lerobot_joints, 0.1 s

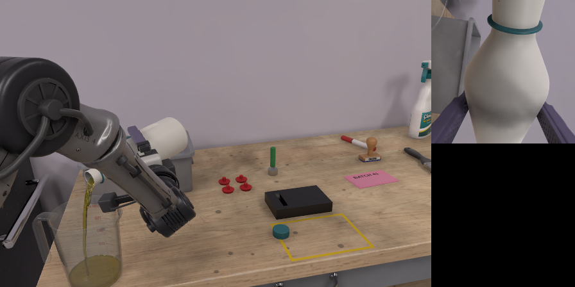R joints 37 -20 60 103 126 69 -65, 455 -114 212, 98 21 4, -6 6 100, 77. Camera -249 -156 487, 92 -15 -36, -18 -98 -5
{"j1.pos": 36.5, "j2.pos": -20.1, "j3.pos": 60.3, "j4.pos": 102.7, "j5.pos": 126.3, "j6.pos": 68.7, "j7.pos": -65.0, "grip.pos": 96}

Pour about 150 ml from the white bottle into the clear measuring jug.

{"j1.pos": 36.5, "j2.pos": -20.5, "j3.pos": 60.4, "j4.pos": 102.7, "j5.pos": 126.3, "j6.pos": 68.6, "j7.pos": -65.7, "grip.pos": 82}
